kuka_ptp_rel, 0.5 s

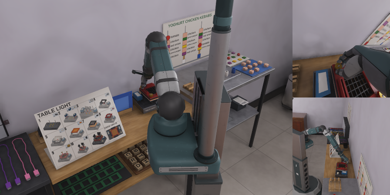R joints 81 57 85 -1 26, 192 -668 118, 27 -4 -96, -20 -98 -2, 15, tips 12 32 123, 23 64 125, 5 60 124. Torso joints 733. Base. Camera 134 894 1033, 2 -84 -54, -100 0 -3

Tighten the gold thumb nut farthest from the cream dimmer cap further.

PTP_REL {A1 0.11, A2 -0.02, A3 0.02, A4 0.00, A5 -0.04}
GRIP(34.9)
SET_thumb({thumb_x -4.2, thumb_y -22.0, thumb_z 5.0})
SET_index({index_x 1.2, index_y 15.4, index_z 2.5})
SET_middle({middle_x 0.7, middle_y 16.6, middle_z 3.9})
SET_base({forward 0.3, left 0.0, turn_left 0.10})
